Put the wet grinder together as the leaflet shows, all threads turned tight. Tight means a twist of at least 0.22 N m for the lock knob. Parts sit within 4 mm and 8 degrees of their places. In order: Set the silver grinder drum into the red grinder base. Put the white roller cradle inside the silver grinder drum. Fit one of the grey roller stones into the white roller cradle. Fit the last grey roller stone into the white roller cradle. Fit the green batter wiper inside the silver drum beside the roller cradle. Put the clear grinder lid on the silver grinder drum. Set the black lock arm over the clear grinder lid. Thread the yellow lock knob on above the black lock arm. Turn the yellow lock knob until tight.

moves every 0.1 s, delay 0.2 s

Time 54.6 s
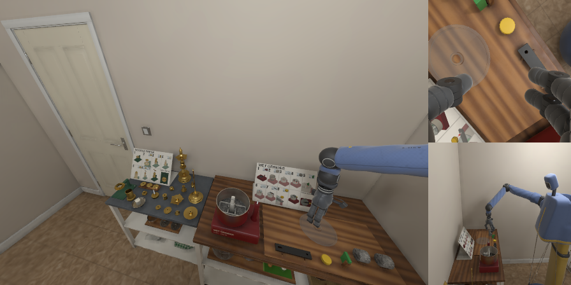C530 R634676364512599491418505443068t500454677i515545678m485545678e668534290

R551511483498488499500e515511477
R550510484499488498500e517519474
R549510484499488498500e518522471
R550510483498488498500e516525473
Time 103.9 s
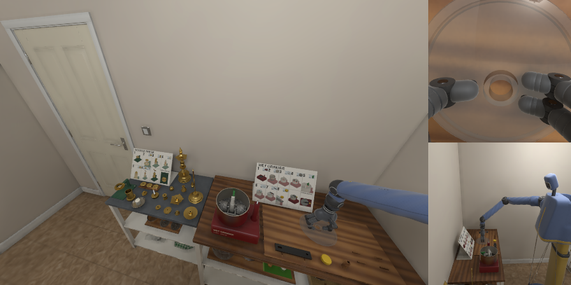C530 R665734383500600500403500523046t500465659i515533660m485533660e666582294

hold
Rt500503500i500496501m500496501
Rt500504500i500495500
Rm500495500
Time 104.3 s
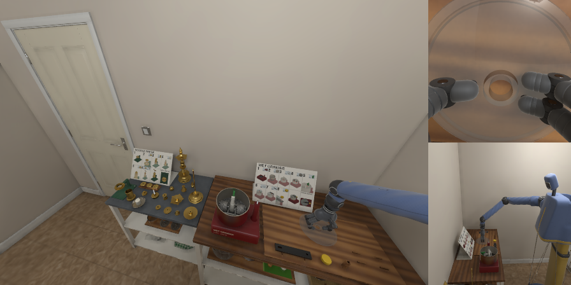C530 R665734383500600500402500522046t500465659i515533660m485533660e666582294

Rt500505500i500495500m500495500
Rt500505500i500495500m500495500
Rt500501500i500495500m500496500
Rt500499500i500500501m500500501
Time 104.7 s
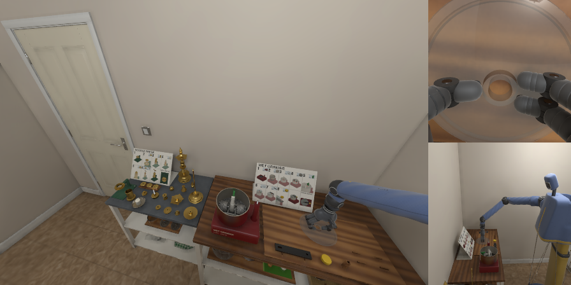C530 R665734383500600500402500522035t500470658i515527660m485527660e666582294

Rt500500499i500499499m500500499
Rt500503498i500498499m500499499
Rt500505498i500497499m500497499
R499498499
R499493499t500505499i500496499e498499503
R499488499m500497499e499494503
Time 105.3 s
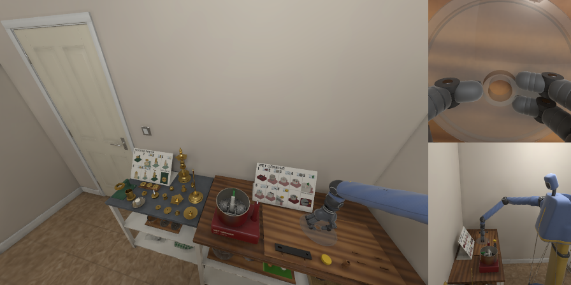C530 R665734383500600500402500522033t500470658i515526659m485526659e665582294

R499481499i500495499m500496499
R499476499
R498468499
R496461500
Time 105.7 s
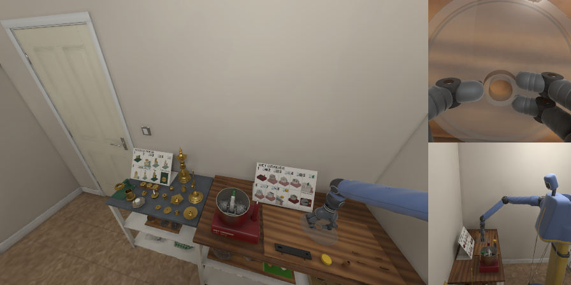C530 R664731383500600500402500522032t500471658i515526660m485525659e666579293

R491454500e505476497
R485449501e504473499
R478448502e502473498
R471450503e500475502
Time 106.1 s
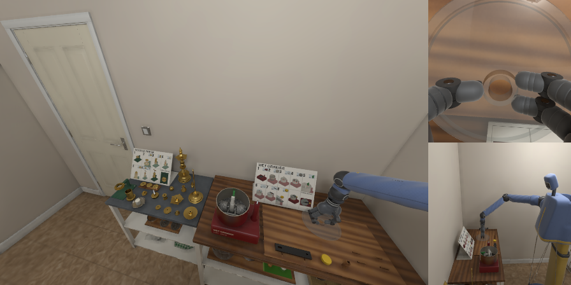C530 R663716383500600501402500522032t500471658i515526660m485525660e670570290

R465454504
R460458504
R456463504
R453466504
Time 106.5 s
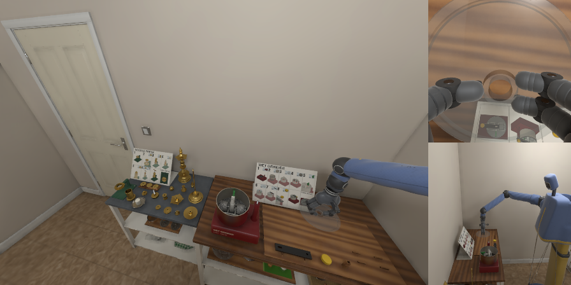C530 R652695384500600501402500522032t500471658i515526660m485525660e671558289

R451470505e488487516
R449473504e486487518
R447475505e485490519
R447478504e483493521
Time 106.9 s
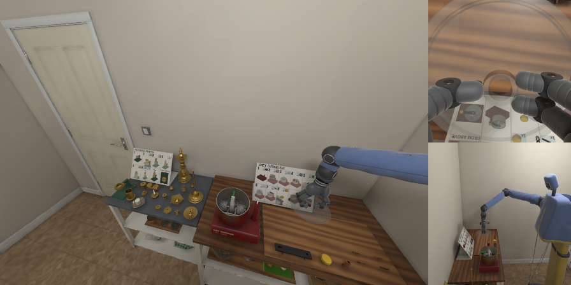C530 R634682386500600501402500522032t500471658i515526660m485525660e669551292

R447480505
R446481505
R445483505
R445483505e476494525
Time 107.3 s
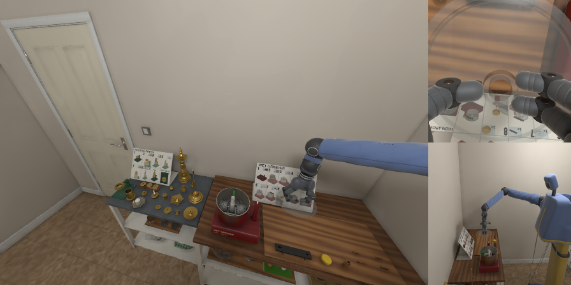C530 R615674387500600500402500522032t500471658i515526660m485525660e662546300

R445483505e474491526
R445483505500500500500e469480527
R446484505e468480526
R445485504e468488525
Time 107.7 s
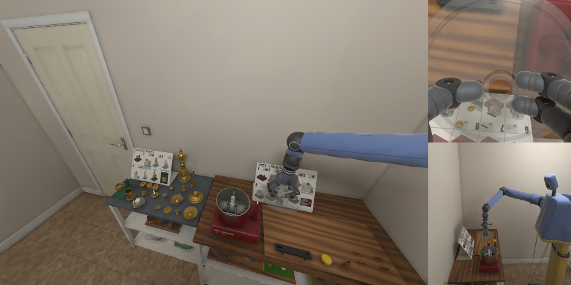C530 R590667389500600500402500522032t500471658i515526660m485525660e653543310

R445485504e469495524
R445487505500500500500e467498525
R445490506e466502525
R443494505e463501525
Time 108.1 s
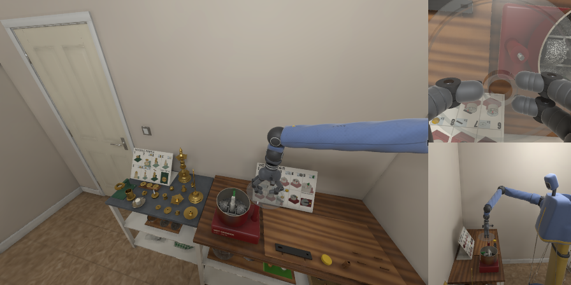C530 R568661391500600500402500522032t500471658i515526660m485525660e640536320

R443499504e455489525
R445504504e454491524
R451513504e462506521
R459523503e469521519
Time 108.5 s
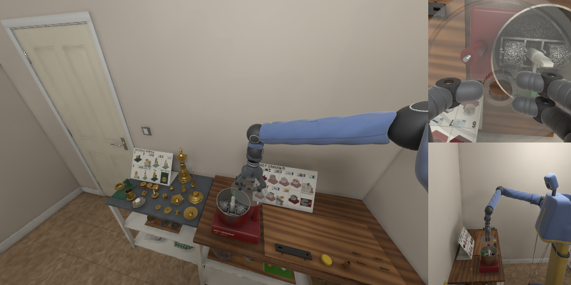C530 R545659393500600500402500522032t500471658i515526660m485525660e623534330

R474529502e479524514
R487527501
R495517499
R498505499
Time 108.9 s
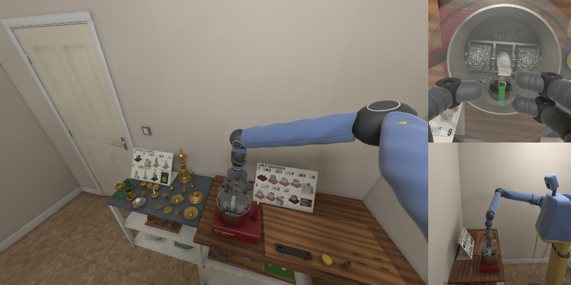C530 R529668395500600500402500522032t500471658i515526660m485525660e610538338

hold
hold
R497501499t500504499i500495497
R497505499499500501500
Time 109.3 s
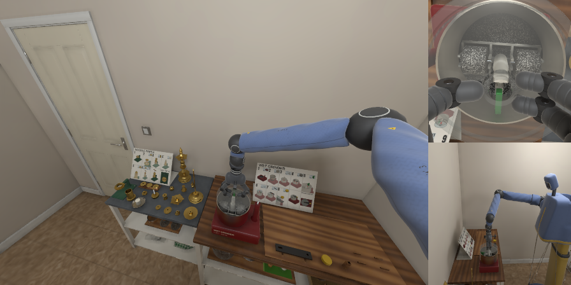C530 R527673395500600500402500522032t500471658i515526660m485525660e608542339

R498509499
R499510499
R499511499
R499511499
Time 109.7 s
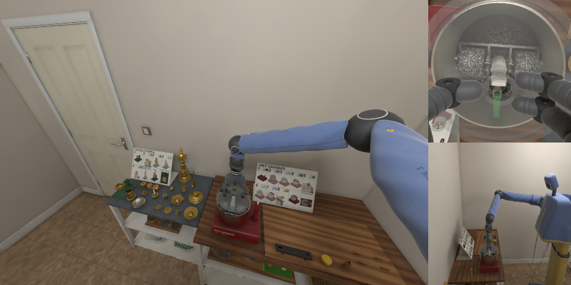C530 R527675395499600499402499522032t500470659i515526660m485525660e609544339

R498510499
R498509498
R499508499
R499506499
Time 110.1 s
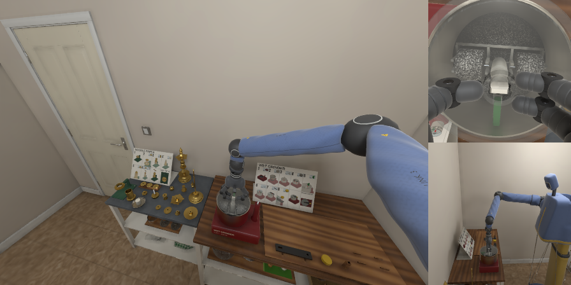C530 R527680395499600499402499522032t500470659i515526660m485525660e608548340

R499503499
hold
hold
hold
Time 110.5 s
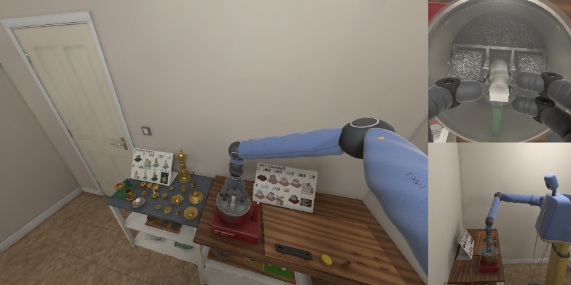C530 R527683395499600499402499522032t500470659i515526660m485525660e608550340

Rt500502499i500497499m500498499
Rt500501500i500499500m500499500
Rt500498500i500502500m500502500
R498498500t500497500i500503500m500503500
Rt500496500i500504500m500504500
Rt500495500i500505500m500507500
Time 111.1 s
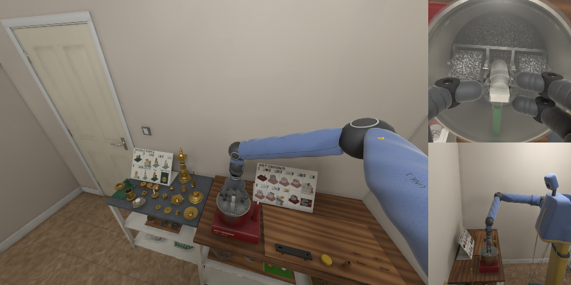C530 R527683395499600499402499522034t500470659i515527660m485525660e608550340

R499499499t500497500
Rt500499500i500503500
hold
hold
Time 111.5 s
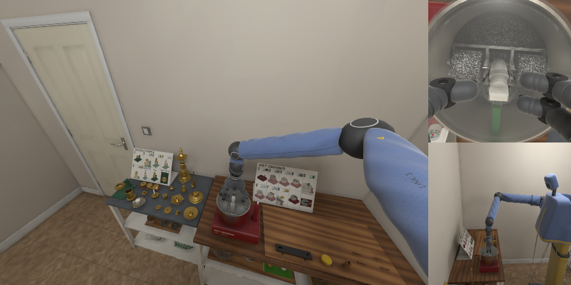C530 R527683395499600499402499522045t500465659i515532660m485532660e608550340

R499494499e499496500
R499485499e500490499
R499475499e501484498
R499466499
R505462496500497500500
